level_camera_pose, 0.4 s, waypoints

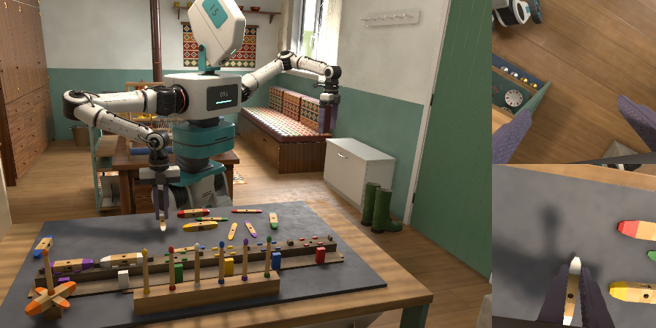R -268 567 1150, 3 100 -7, 96 -1 27, 17. L 396 371 1726, 0 100 0, 58 0 81, 128. Base. Camera 630, 1 31 95, 100 -3 0
R433642538503600493596499527017 L599593681500600500558500581128 B500500500

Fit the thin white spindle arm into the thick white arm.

R414639503502600493597500526000
